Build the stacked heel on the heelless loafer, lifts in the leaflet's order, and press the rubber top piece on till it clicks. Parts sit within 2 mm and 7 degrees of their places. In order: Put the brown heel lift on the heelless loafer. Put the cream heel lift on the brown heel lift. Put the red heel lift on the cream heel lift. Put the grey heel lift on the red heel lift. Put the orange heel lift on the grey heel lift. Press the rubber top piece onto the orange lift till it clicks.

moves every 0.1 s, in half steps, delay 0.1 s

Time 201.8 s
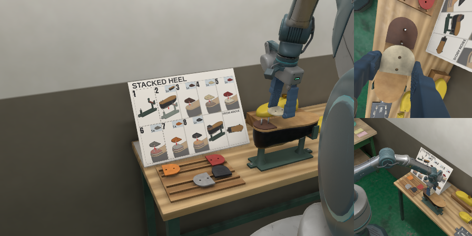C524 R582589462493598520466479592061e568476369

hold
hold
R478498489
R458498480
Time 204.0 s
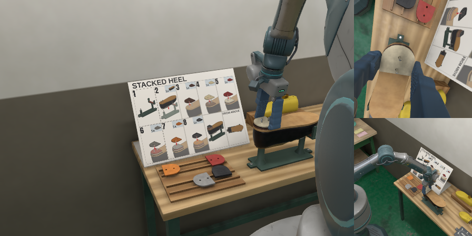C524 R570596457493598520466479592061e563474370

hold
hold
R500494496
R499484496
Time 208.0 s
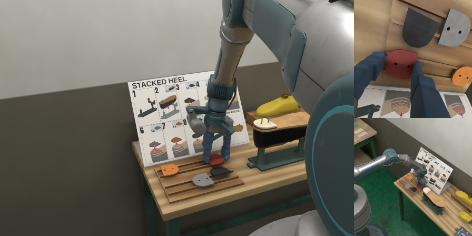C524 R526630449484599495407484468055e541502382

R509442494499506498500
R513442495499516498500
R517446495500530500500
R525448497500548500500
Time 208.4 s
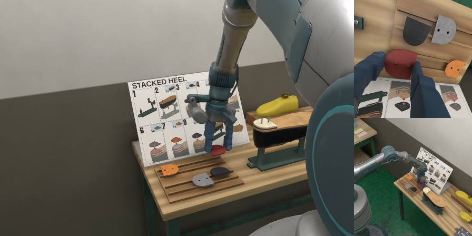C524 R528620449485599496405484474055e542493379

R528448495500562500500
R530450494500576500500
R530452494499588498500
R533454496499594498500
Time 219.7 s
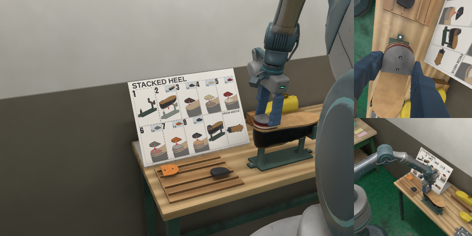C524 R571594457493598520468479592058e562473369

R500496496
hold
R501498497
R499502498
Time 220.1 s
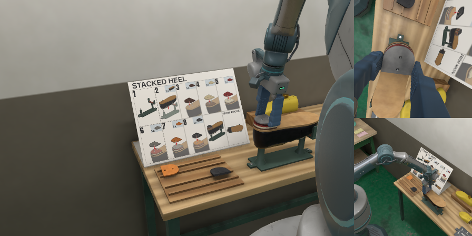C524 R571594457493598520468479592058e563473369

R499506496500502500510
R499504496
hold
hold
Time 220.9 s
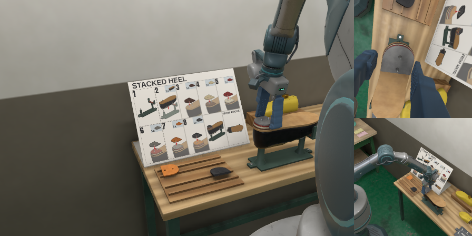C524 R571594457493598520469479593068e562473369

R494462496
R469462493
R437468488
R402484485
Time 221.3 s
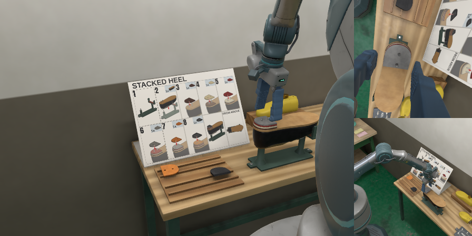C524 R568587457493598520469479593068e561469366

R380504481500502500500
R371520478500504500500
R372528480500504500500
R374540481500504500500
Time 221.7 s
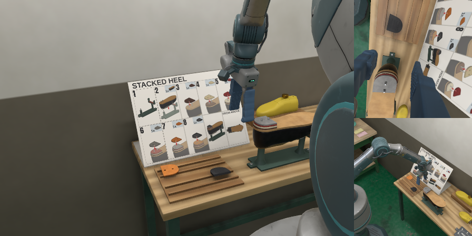C524 R545588453494598520470479593068e549465365

R378550480500504500500
R380556479501504502500
R382558480501504502500
R385562481501504502500
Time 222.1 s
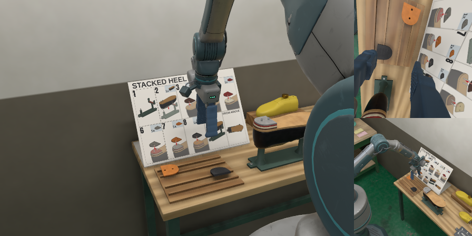C524 R519598450495598520473479594068e534470367

R389564482500504500500
R408570485
R431572489501502502500
R462564491
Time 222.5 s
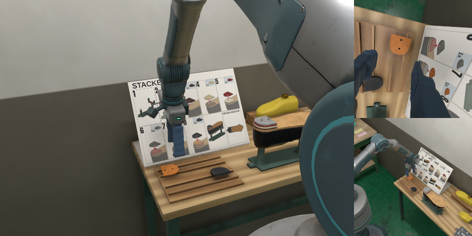C524 R496612447496598520476480595068e520481370

R487548494
R499524496
hold
R499496498
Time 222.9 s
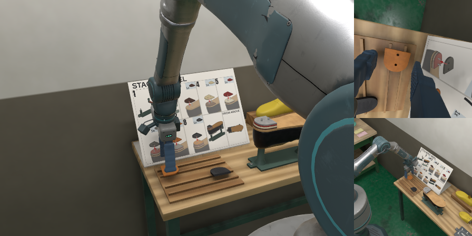C524 R491624446495598520477479595068e516489373

hold
R501500497
R500508496500498500500
R500516494500496500500
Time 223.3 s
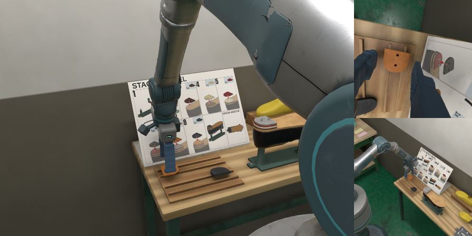C524 R491624446495598520476479595068e516489373

R500522494
R500522496502496499500
R499520498
R499516498500500500483
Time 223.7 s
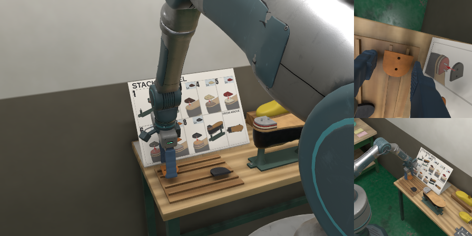C524 R491629445495598520474479594068e516492374

R500510496
hold
hold
R499496498
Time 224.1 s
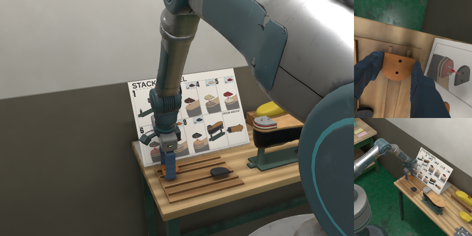C524 R491631445495598520474479594057e515495374

hold
R499494498500500500494
R501482497
R501466497
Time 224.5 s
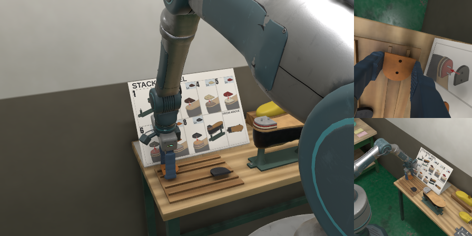C524 R491631445495598520474479594056e515495374

R507450497502496499500
R516440496500492500500
R526440496500482500500
R536444494500470500500
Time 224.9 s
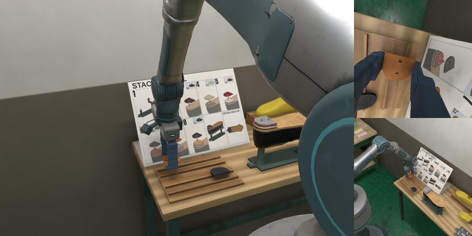C524 R493621445494598520470479593056e517487372

R543450494500452500500
R547454494498436501500
R549460493498422501500
R550462491498412501500
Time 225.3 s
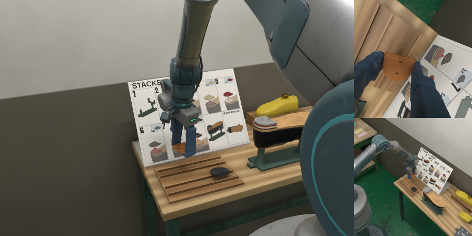C524 R503611444487598516437479575056e525478370

R552462490500404500500
R552462490500400500500
R554462489498400501500
R555462491498400501500
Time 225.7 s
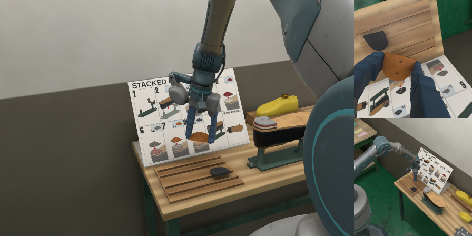C524 R513604443479598504404479517056e535475371

R556462490500400500500
R558464490500400500500
R558466490500400500500
R561468491500400500500
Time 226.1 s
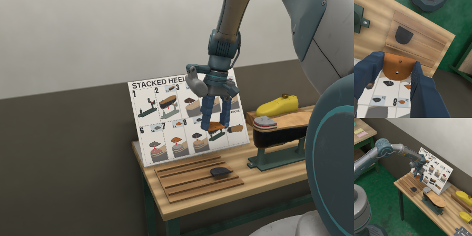C524 R526596442482598490417479449056e542476372

R563470490500400500500
R565472491499400498500
R565476491499402498500
R566480493500408500500
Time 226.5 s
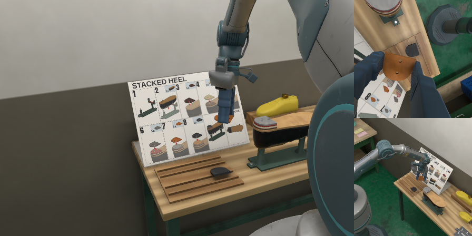C524 R539591440493598480472479406056e546477372

R568484492500422500500
R568488492500436500500
R566492493501454497500
R564496494501470497500
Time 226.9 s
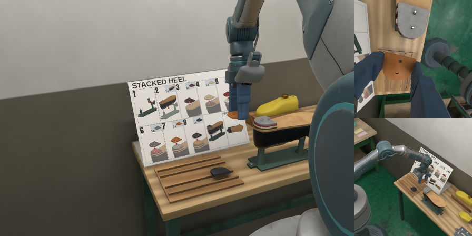C524 R553588440504598479524479405056e549475372

R558502494500484500500
R547506494500494500500
R528504495
hold
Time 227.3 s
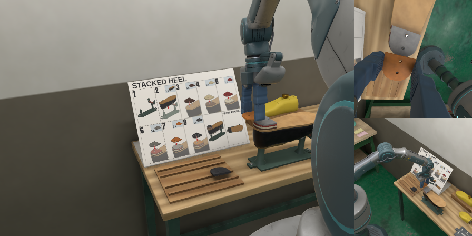C524 R565589439507598480533479408056e554475371

hold
hold
R519498503500498500500
R536500509500496500500
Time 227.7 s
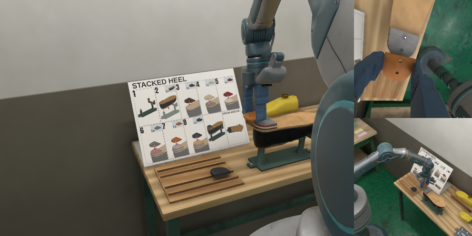C524 R565589439507598480533479408056e555475371

R544502513500496500500
R539502512502496499500
R526504507
R516506502502498499500
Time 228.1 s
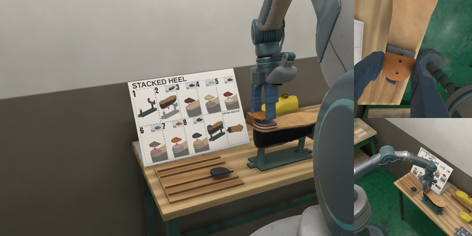C524 R574590442507598480536479409056e559479373

R506508500
R502508499
R501508497
R500508496
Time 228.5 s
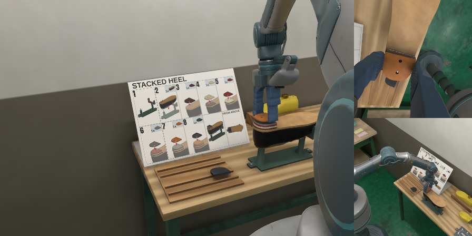C524 R575593443508598480537479409056e560481374

hold
R499502496
hold
hold
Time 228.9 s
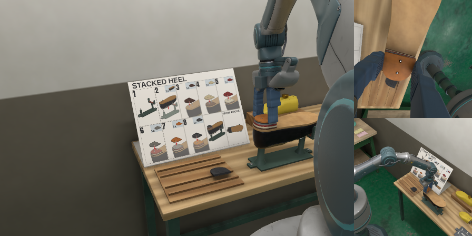C524 R575594443508598481537480409056e560481374

R500500496498500501510
hold
hold
R499500496
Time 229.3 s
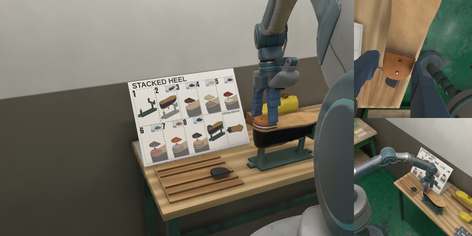C524 R575594443507598481537479409066e560481374

R499496496
R499486496
R500474496
R500464496
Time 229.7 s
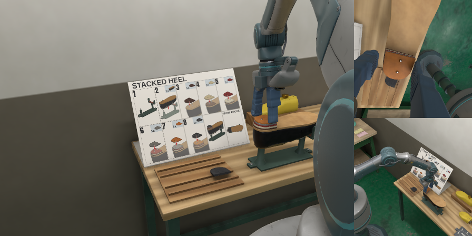C524 R575593443507598480537479409066e560481374

R498460494
R481462497500502500500
R462470496500506500500
R447480497502518499500
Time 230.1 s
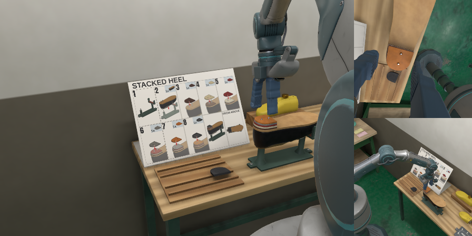C524 R573586442507598480536479409066e559477372

R445490496503532501497
R445496496504552500500
R444498499504568500500
R442498500507584501500
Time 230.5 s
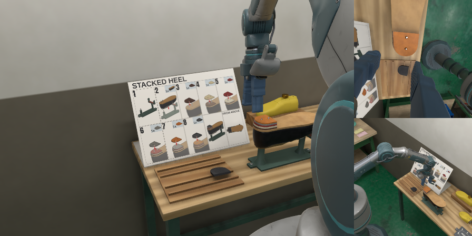C524 R561584442502598482508481402063e555475371

R442500500509594501500
R444502499507600497500
R445508498507602495500
R449516501509604494500
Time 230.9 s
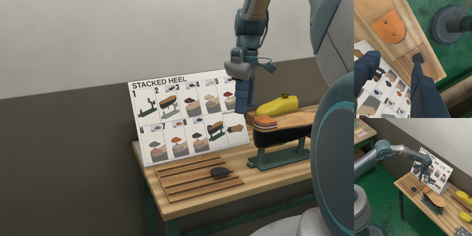C524 R549585443493599489443487419063e552471369

R452522500507604495497
R459530499506604493500
R465534499503602492497
R469540497501602491500
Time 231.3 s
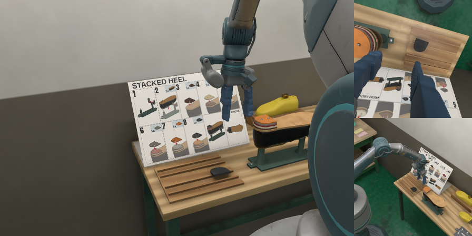C524 R540591443493600499402493479060e547469367

R473542498501604491500
R479546496499604492500
R483548496499602492500
R486550497497596493500
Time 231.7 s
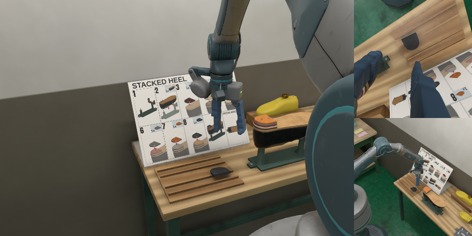C524 R535601443500600501414499552060e541473370

R488550496495590493500
R491550495496574495500
R494550496497558497500
R496550495499538498500
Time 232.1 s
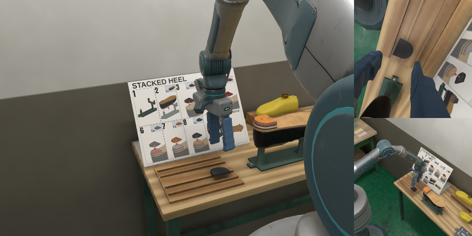C524 R532612443504600496459505591060e538482375

R497550497499522498500
R499550496500510500500
R499544498
R500526496
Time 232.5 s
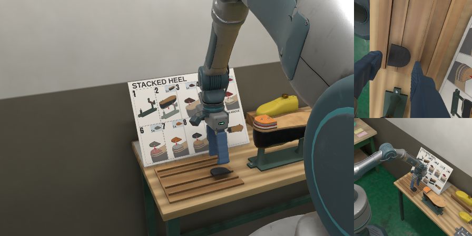C524 R532623443503600495473506596060e537491378

hold
hold
R499496498
R499500498
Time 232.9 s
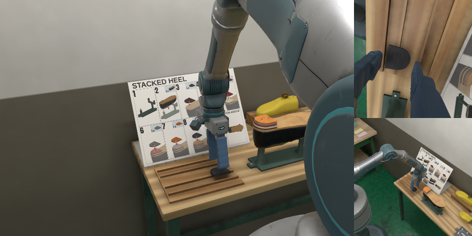C524 R532626443503600495473506596060e537493379

R500508496
R503516492
R504520490
R503520490
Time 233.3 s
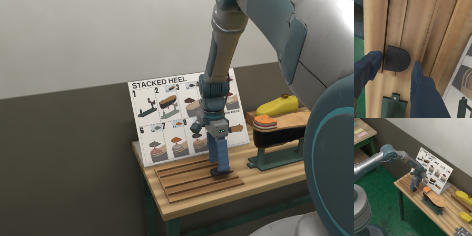C524 R532629442503600495473506596060e537495379

R501518491
R501516493502502499483
R501508493
R500502496500500500500
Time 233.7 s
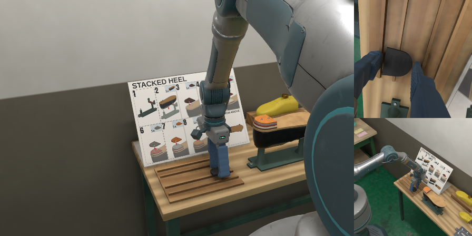C524 R532633441503600495474505596056e537497380

hold
R499494498
R500484500
R499474503500500500492
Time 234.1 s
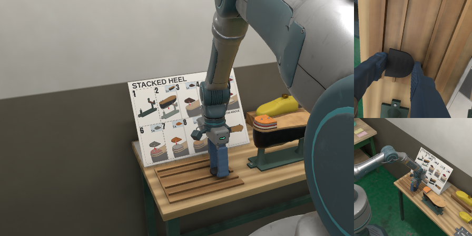C524 R532633441503600495473506596051e537497380

R498468505
R498464505
R499446503502496499500
R500426500503486501500
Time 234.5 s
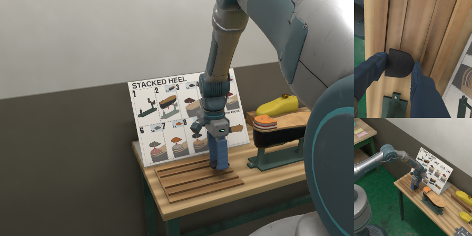C524 R532626443503600495473505596050e537494379

R504412500505462502500
R510408503507436506500
R514408507510414509500
R519410510510402513500
